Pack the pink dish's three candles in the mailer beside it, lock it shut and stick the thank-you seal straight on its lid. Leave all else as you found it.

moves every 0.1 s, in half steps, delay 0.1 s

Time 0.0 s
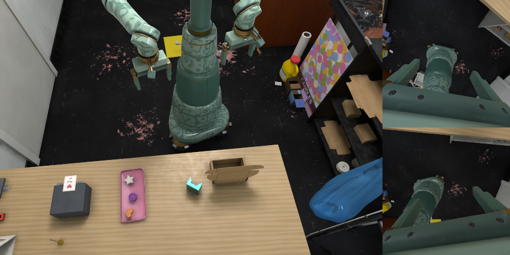C561 R462692404501600500409501459110e422629464 L541688434500600500408500460110e564632503

hold
L500500500500502500500
L502500499498508501500
L503504498499516503500
R501498502 L504508495498526504500e528496491
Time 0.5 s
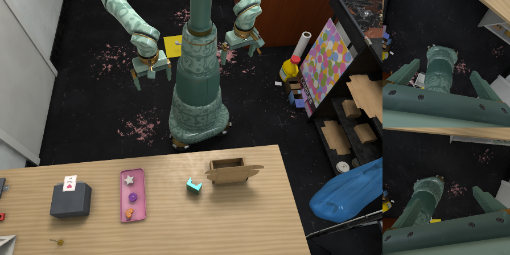C561 R462692404501600500409501459110e422629464 L541689433499600499405499469110e565632503

L509510496496538505500e542492490
L517514496497546507500e549490490
L523518499497552507500e557486487
L531520503497558507500e564482487
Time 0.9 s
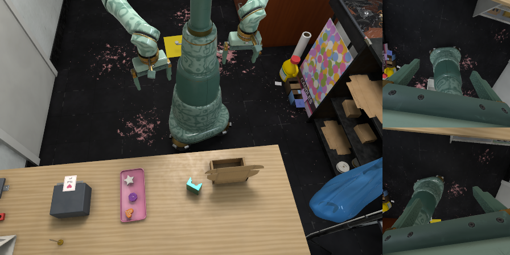C561 R462692404501600500409501459110e422629464 L544692432495600498400495500110e576630500

L542520505498562508500e570476488
L556522510498562508500e575470489
L570522513497562509500e578464493
L582520514497558509500e577460495
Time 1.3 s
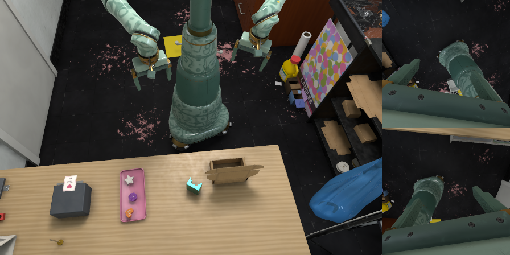C561 R462691404501600500409501459110e422629464 L557697434489599501412490546110e592623497

L593516516496554508500e577456498
L602510517495550506500e574454502
L606504517492544506500e571452507
L610500514491538504500e563452510
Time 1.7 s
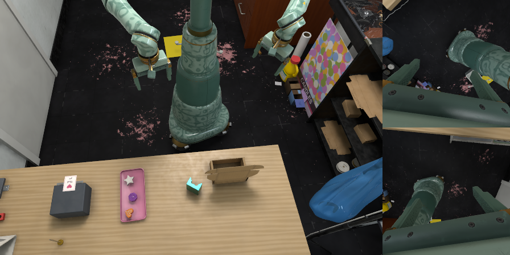C561 R462692404501600500409501459110e422629464 L579700437485599502436488576110e608613498

L608494513489532502500e555454513
L602492514489526502500e549456515
L594490513488522501500e542460515
L583488511489516498500e535466515
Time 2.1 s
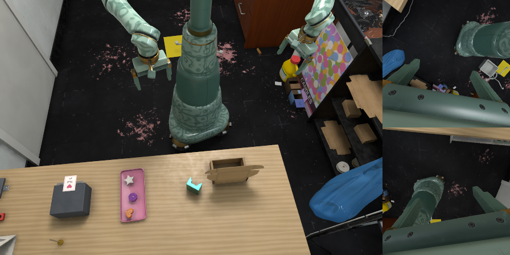C561 R462691404501600500409501459110e422629464 L605698440483598496454495589110e620603501

L566488508491512497500e526472513
L548490506493508497500e517480510
L528494505496506498500e510488508
L511496502
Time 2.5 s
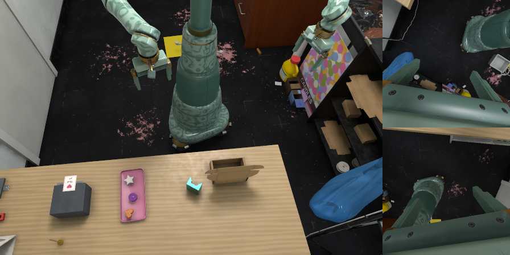C561 R462691404500600500409501459110e422629464 L614697441484598493459500591110e624599503

hold
L501500502
hold
hold
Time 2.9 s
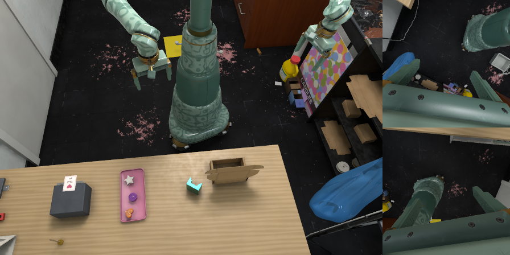C561 R462691404501600500409501459110e422629464 L614697441484599493460500592110e624599503

hold
R500500500
R506500498
R522500497498498497500e504498488
R542500493498496494500e505494479
R556502490497496492500e510494469
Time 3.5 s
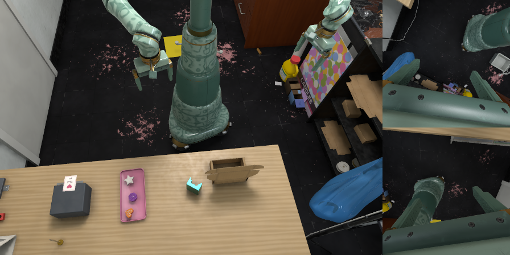C561 R466692404502600500409502458110e423629461 L614697441484599493460500592110e624599503

R570504488496496491500e513490462
R578504490495494489500e513486455
R579504492495492489500e514482449
R578506493495494489500e516478445
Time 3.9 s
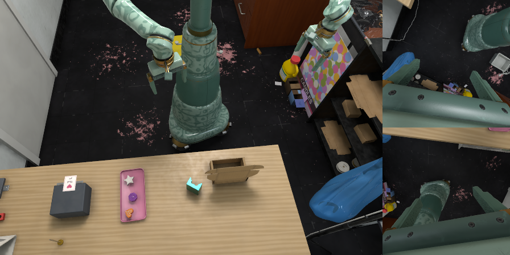C561 R482693401509600497411506454110e426626452 L614697441484599493460500592110e624599503

R569508491496496491500e515474444
R555510491495496493500e514468442
R540514487494498495500e511462442
R522516482495500496500e509460445
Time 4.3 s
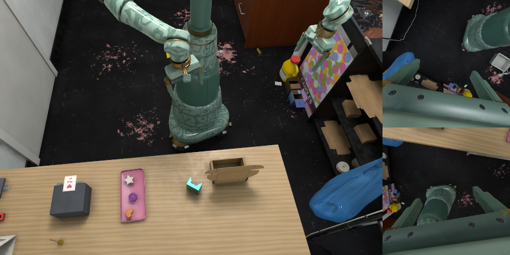C561 R495695399514599493413509451110e429619439 L614697441484599493460500592110e624599503

R504516478494502499500e506458449
R490514471493504500500e504456453
R475512464491506501500e502456457
R467510459491508501500e501458463
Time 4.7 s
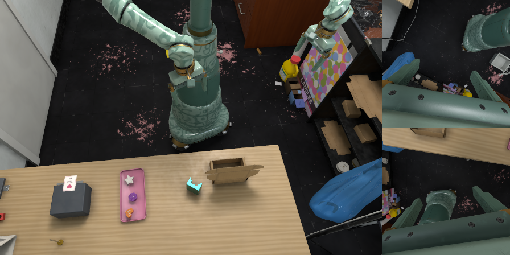C561 R495699393514598488412506453110e431610428 L614697441484599493460500592110e624599503

R462508458491508501500e500462468
R460504460492506503500e499466474
R461500464492506503500e498472480
R469498473494506502500e498478487
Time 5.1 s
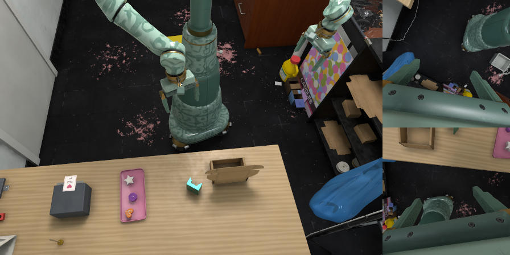C561 R487701384511597480410502457110e430602422 L614697441484599493460500592110e624599503

R479498480e499486491
R490498490498502501500e499492496
hold
R500498500 L500498500
